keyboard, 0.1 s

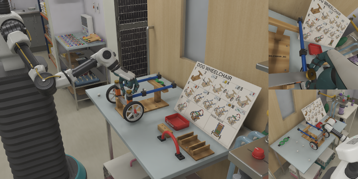R -56 563 1206, 0 100 -1, 99 0 -12, 33, tips 14 22 124, 24 71 125, 6 70 125, -10 41 58, -22 40 53. Base. Camera 734, -2 42 91, 100 5 0

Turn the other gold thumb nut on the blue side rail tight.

> q9 z2 ring 0 0 1
